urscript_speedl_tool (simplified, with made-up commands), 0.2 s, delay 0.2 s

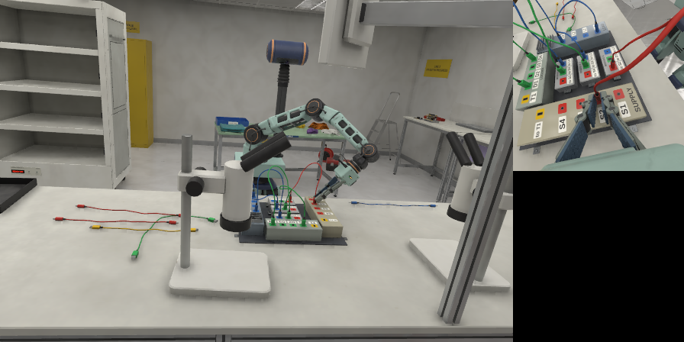R 312 517 1303, -67 74 -5, -8 -1 100, 12. Base. Camera 606, 2 31 95, 100 -8 0

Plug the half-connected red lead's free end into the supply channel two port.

speedl(in_tool([-0.018, -0.001, 0.019, 0.00, 0.00, 0.00]), a=5)
rq_move(254)
set_base([0.000, 0.000, 0.00])
